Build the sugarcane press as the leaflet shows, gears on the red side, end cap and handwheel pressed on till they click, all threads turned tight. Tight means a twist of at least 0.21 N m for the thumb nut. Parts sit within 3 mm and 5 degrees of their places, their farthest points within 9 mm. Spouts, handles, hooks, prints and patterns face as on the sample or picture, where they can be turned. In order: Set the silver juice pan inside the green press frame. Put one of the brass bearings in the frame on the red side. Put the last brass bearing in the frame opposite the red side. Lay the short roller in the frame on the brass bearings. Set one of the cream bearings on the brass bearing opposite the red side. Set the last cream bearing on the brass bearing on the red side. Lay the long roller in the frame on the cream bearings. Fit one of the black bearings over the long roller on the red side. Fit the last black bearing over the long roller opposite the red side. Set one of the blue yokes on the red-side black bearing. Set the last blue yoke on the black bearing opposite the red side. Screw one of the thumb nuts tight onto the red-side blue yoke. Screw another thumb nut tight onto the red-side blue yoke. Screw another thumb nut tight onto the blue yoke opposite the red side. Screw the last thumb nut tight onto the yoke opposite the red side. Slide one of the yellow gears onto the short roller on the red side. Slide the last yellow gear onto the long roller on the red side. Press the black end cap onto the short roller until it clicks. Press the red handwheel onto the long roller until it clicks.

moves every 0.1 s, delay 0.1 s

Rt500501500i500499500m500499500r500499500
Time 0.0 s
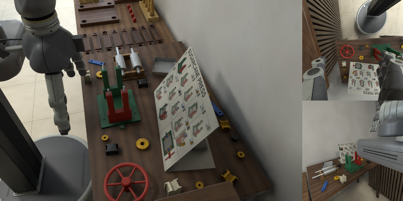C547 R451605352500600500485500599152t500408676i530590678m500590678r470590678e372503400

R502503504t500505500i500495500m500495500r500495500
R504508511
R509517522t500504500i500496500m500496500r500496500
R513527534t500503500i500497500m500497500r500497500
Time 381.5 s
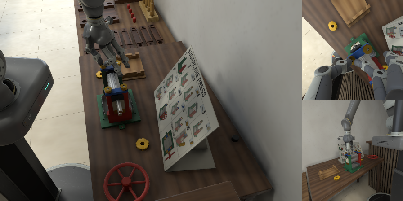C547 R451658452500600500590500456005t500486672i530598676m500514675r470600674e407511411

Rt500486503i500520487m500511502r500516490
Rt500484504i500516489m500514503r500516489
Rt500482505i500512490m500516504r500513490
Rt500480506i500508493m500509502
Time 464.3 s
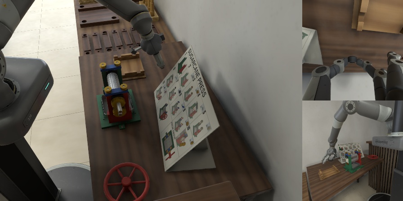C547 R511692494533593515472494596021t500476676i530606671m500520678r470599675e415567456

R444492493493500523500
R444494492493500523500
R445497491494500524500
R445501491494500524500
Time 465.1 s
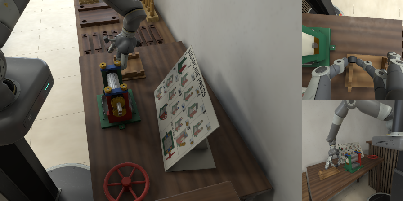C547 R458691485465594496477495597021t500476676i530606671m500520678r470599675e418559452

R451519487496500519500
R460520489497500515500
R470517491497500511500
R481514494498501508500t500510497m500482493
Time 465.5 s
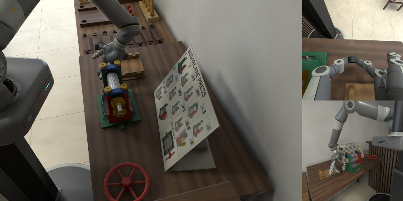C547 R440697481446583491478495597021t500476676i530606671m500520678r470599675e423565453

R491510497500501505500t500507498i500499500m500487495
R496506499500500502500t500504499m500491497
R499502500r500501499
Ri500497501
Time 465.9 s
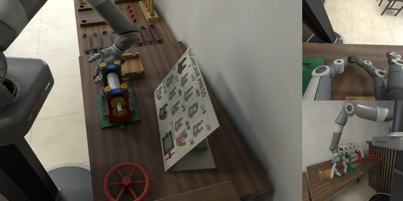C547 R434702479439579490478496598022t500475676i530605672m500520678r470599675e425569454

Ri500496502
Ri500496502r500499500
Ri500496502
R500502501500500501500
R500509502500500502500
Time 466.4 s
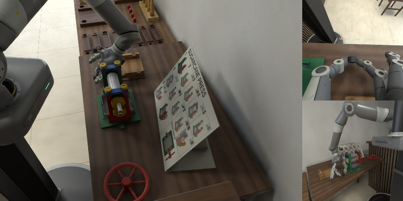C547 R434702479439579490479496598022t500475676i530600674m500520678r470598675e425569454

R500514503
R500512503500500501500
R499507501i500499500
R500506500t500507498i500498501m500489496r500498501
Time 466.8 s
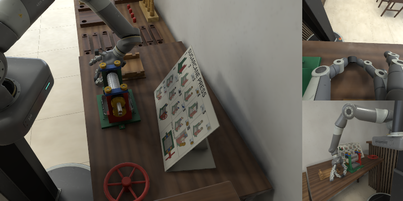C547 R434706480437577490478495597022t500475676i530599675m500520678r470599674e428574454

R500506501t500508498i500498501m500487495r500497501
Rt500509497i500498501m500485494r500496502
Rt500510497i500498501m500483494
Rt500512496m500482493
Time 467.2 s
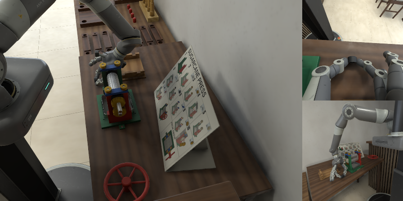C547 R434707480437577492478492597021t500475676i530596676m500520678r470598674e428574454

hold
R499504500497500500500i500499500r500496502
R500503499501500501500
R500503499504499502500
R500504500504499501500
hold
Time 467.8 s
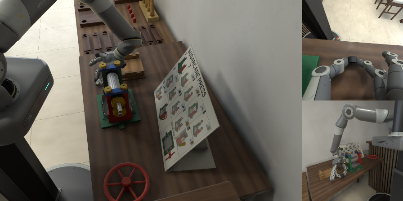C547 R434707480436577494478489597021t500476676i530595676m500520678r470596676e430574453

R499505501
hold
hold
Rt500506498m500487495
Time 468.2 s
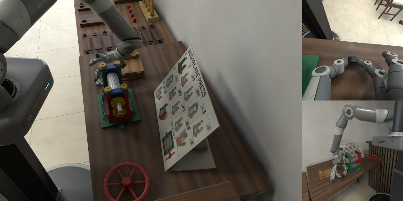C547 R434707479436576495477487597020t500477675i530595676m500520678r470595676e430574453

Rt500501500m500497499
Rt500499500m500501500
Rt500497500m500502500
Rt500496500m500502499
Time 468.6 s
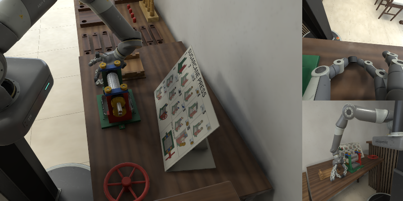C547 R434707479436576495477488597023t500476675i530595676m500523678r470595676e430574453

Rt500493501i500504498m500505500r500504498
Rt500489502i500515492m500509500r500516491
Rt500487502i500517491m500507500r500520489
Rt500486502i500521487m500504500r500520488
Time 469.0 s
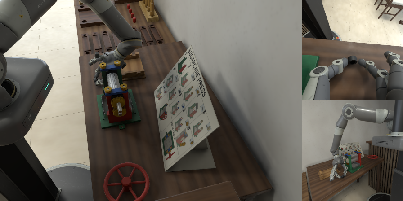C547 R434707480436576495477487597032t500474674i530603672m500529678r470604672e430574453

Rt500485503i500516488r500515489
R501504498501500500500t500484503i500512491r500509492
Rt500484503r500506495e510498495
Rt500483503i500503497r500504497e519495490
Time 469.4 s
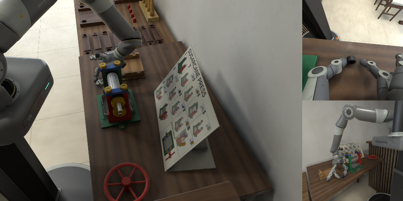C547 R434707480436576495477487597037t500470674i530623659m500531678r470621660e430574453

Rt500483504i500501499e523496488
Rt500483504e522497488
Rt500483504i500504496e521498488
Rt500483504e521499487
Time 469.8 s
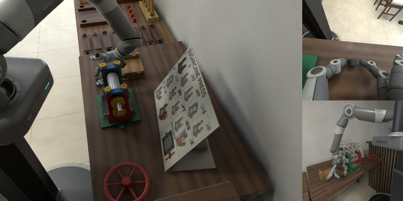C547 R434707481436576495477487597041t500467675i530622659m500531678r470623658e438571448

R500504496500500499500r500502498e514497490
R500501495500500497500
R498500496501500493500
R497500497503501489500
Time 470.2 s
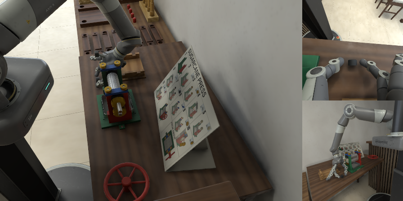C547 R434706480438578495477488597047t500461677i530622660m500531678r470623659e443569445

R496501497505501486500t500492501
R496501497506501483500t500495501
R496501497506501481500t500497500
R496502497506501481500t500498500
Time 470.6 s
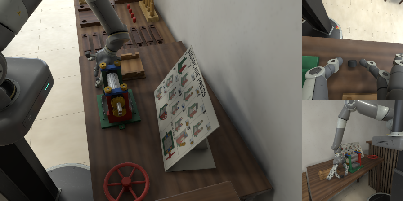C547 R433706480454589500477488596050t500458677i530622660m500531678r470623659e433557446

R497502497506502481500t500500499
R497502498506502481500t500501500
R497502498505501481500t500502500
R496501499505501481500t500504500
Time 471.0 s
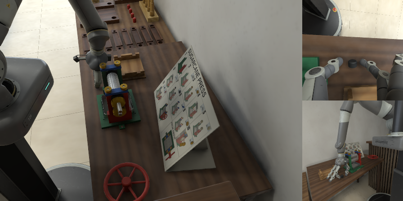C547 R432706479484598509475487596049t500459677i530622660m500531678r470623659e420547446

R496501499506501481500t500504500
R496501498506501481500t500505500
R496501497505501482500t500505500e517500495
R496501499505501482500e502506504
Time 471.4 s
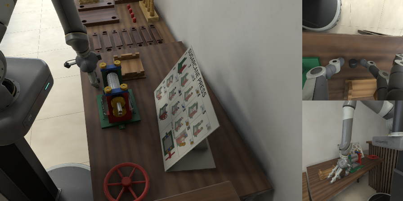C547 R431706478512598516474487596044t500464676i530622660m500531678r470623659e417542444

R496502501506501481500t500503500e487510511
R495502500506501481500
R495502500506501481500
R496502500506501481500
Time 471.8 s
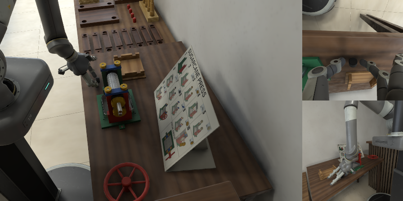C547 R429706478538589523472488595041t500467676i530622660m500531678r470623659e412546447

R497502500506501482500
R498502499505501484500t500499499
R498502499504501486500
R499501499503501490500
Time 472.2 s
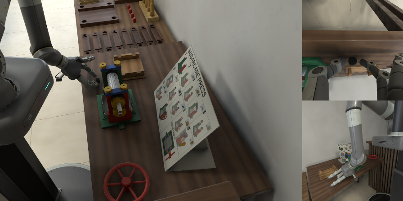C547 R429706478557577527471488595041t500467676i530622660m500531678r470623659e396555454

R499500499502500494500
hold
hold
Rt500500501
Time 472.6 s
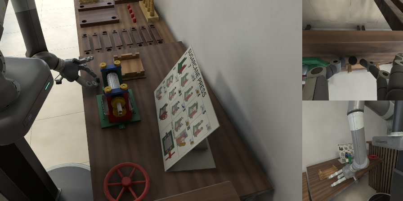C547 R429706478565570529470488595042t500466675i530622660m500531678r470623659e389559456

hold
R502501501499500500500
R504502503498498499500
R505503504497497499500
R503503503497498500500
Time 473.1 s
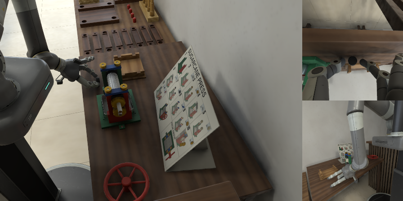C547 R430707479565570529468491594042t500466676i530622660m500531678r470623659e389560456

R503503502e498501500
R502503501500500500500e497502501
hold
hold
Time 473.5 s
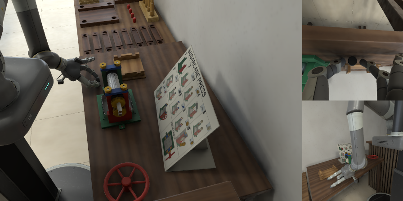C547 R430707479566570527468493594041t500467676i530622660m500531678r470623659e389560456

hold
Rt500505500i500503497m500495500r500502498
hold
Rm500495500
Rt500505500m500495500
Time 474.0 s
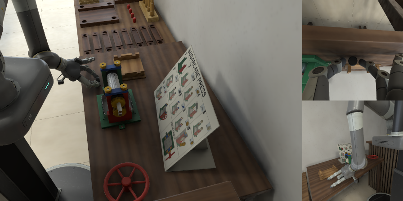C547 R431707479566570527468494595035t500469676i530621660m500527678r470622659e389560457

Rt500505500m500495500
Rt500505500m500495500
Rt500505500m500495500
Rt500505500m500495500
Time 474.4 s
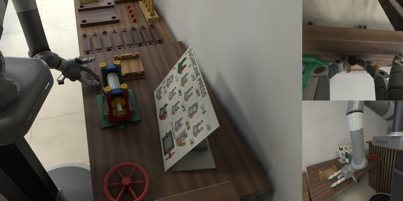C547 R431707479566570527468494595027t500472676i530621660m500522678r470622659e389560457

Rt500506500m500499500
Rt500503499i500503497m500496499r500502498
Rt500507497i500501499m500489496r500499500
Rt500511496i500497503m500482493r500495504
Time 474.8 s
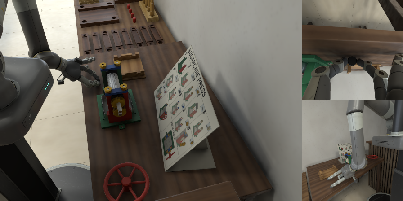C547 R431707479566570527468494595024t500473676i530620661m500521678r470622660e389560457

R499502501t500512496i500494505r500493506
R499501501t500512496i500492506m500483494r500494505
R499499501i500492506m500484494r500495503
R499497501i500494504r500495503
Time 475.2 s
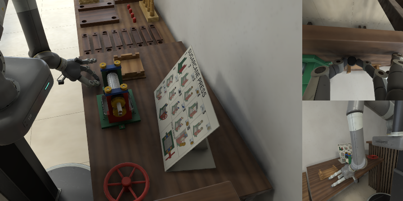C547 R431707479566570527468493594021t500474676i530615665m500519677r470614666e389560457

R500496500t500510497i500496503m500487495
Rt500507498i500497502m500492497r500501499
Rt500506499i500497502m500494498r500504497
Ri500499500m500493498r500506496
Rt500505499
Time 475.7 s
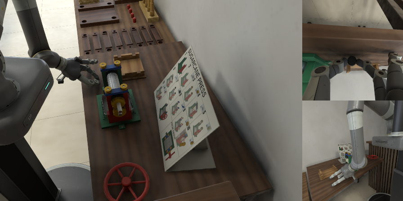C547 R431706479565571528468493594022t500474676i530608670m500520678r470602674e389559456

R502499500499500502500i500499500
R506497501498500505500i500496502r500506496
R508496502497500510500i500494503
R505495502496499515500t500506498i500494503m500491497
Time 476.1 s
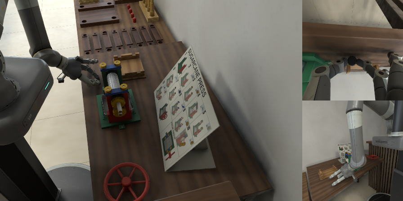C547 R432706480563573527468493594022t500474676i530606671m500520678r470604673e392557455

R503495500495499518500t500507497i500494503m500489496r500504498
R503496500495499519500t500508497i500494503m500487495
R503497500495499519500t500509497i500495502m500486495
R504498500494499519500t500510497m500484494r500499500e525485484
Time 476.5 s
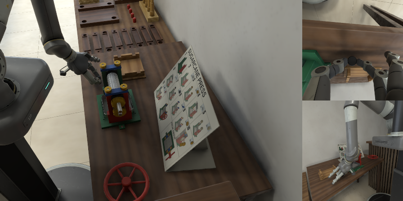C547 R433704480543588522469492595022t500475676i530599675m500520678r470607671e409546448

R503499500495500516500t500511496i500498501m500483493r500497502e512490490
R501499502497500512500r500495503
R500501499497500509500t500510497m500486495r500495503e485498503
R501501499498500507500t500506498i500499501m500491497r500497501e461501510
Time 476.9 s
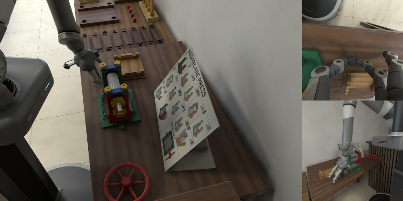C547 R433704480521596516470491595021t500475675i530595676m500519677r470605672e415542444

R501498503500499506500t500505499i500500499m500493498e456503510
R501498503499499507500i500501499r500499500
R502499501497500511500i500502499r500497501
R503500499495500515500r500496502
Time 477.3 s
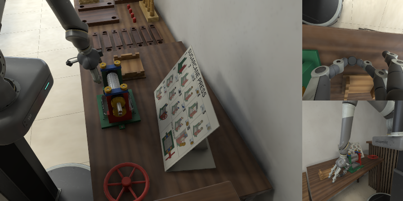C547 R434704481512598515470489595022t500475676i530594676m500520678r470602673e400543448

R504500499494499518500t500506498m500490497r500496502
R504501500494499519500t500508497i500499500m500488496r500496502
R503501500495499519500t500509497m500487495
R503502500495498519500t500510497i500499501m500485495
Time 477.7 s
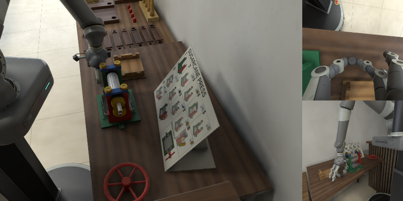C547 R434704481486599506472490595022t500475676i530596675m500520678r470597675e404549450

R503502501495499519500t500511497m500483494
R503503501495499519500t500511496i500499501r500499500
R503504501495499519500
R503505501495499518500r500499500
